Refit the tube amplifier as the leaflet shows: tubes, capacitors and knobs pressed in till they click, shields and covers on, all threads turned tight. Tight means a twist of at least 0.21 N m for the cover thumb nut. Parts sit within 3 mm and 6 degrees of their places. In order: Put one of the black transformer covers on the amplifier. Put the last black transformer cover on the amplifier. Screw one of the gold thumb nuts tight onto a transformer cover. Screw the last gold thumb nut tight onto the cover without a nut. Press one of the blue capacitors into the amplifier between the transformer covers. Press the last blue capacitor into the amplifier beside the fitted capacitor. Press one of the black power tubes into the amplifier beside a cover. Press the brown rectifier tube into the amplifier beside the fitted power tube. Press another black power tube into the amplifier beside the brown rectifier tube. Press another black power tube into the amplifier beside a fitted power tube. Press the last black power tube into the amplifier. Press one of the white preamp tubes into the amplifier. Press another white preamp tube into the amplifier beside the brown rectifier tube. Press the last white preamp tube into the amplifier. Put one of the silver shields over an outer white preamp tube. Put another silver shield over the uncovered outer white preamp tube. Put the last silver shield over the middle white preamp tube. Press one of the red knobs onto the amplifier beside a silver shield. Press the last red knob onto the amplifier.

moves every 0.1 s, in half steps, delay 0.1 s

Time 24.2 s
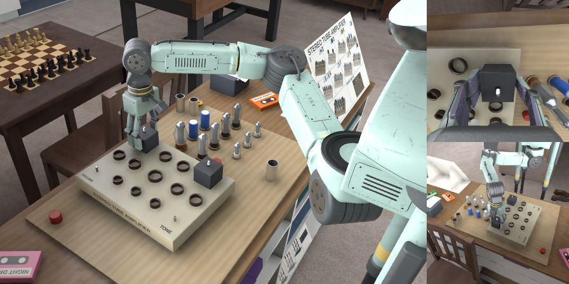C539 R460674472500600500559500581063e551618472

R500412502e496454486
R504402510500496500497e496450484
R515412532500482500500e504460488
R528444553500470498495
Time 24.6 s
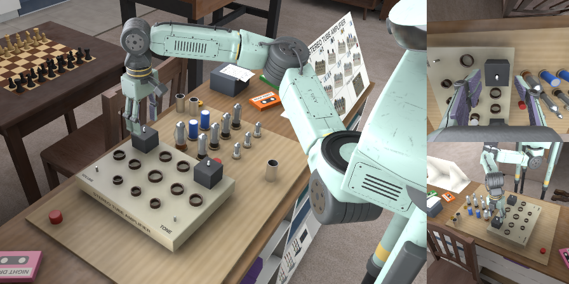C539 R461659473500600500558500581063e550611470

R534480567500462498500
R534506569500460500500
R536518573500458500500
R536520573500458500495e522516509
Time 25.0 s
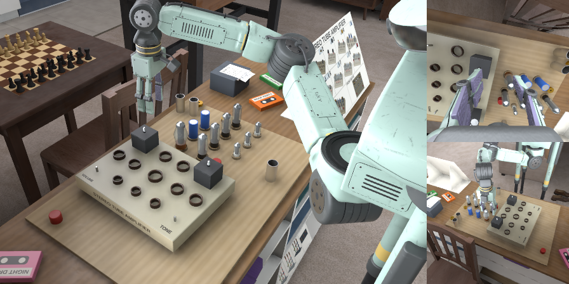C539 R466652483500600500540500591058e554611470

R536520573502460500500e520510507
R536520571502460500496
R536520573500458500500
R534520571500458500500
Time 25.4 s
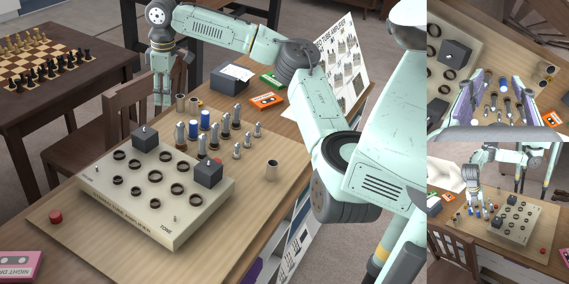C539 R473656498500600500512500599052e558614472

R534520569502460500500
R536520569502460500495e506510504
R536518573502460500500e502506502
R534518571502460500496
